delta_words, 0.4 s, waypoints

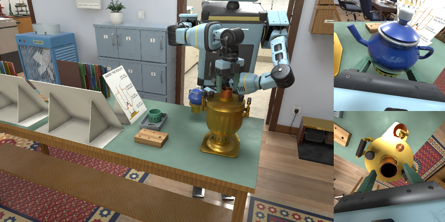R 255 371 991, 2 100 0, 90 -2 43, 76. L 170 571 1277, -82 38 -44, -47 0 88, 84. Base. Camera 1458, 0 44 90, 100 0 0

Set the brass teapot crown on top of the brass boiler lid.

R left 68 up 62 near 18 tipaway 0 L right 15 up 118 near 53 ccw 13 close 10 B500500500
